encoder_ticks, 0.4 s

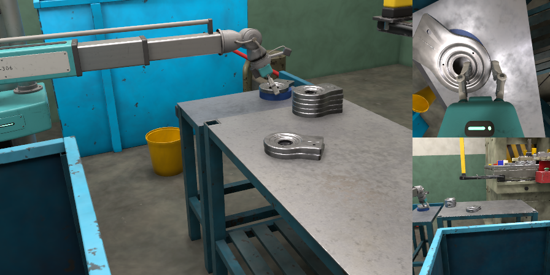R joints -84 181 215 -6 -65 14, 174 950 7, 14 41 -90, 95 -32 0, 35. Torso joints 277. Camera 1402 253 440, -87 31 -39, 36 93 -6
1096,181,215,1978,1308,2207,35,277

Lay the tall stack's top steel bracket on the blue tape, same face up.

1096,180,214,1979,1309,2207,0,276
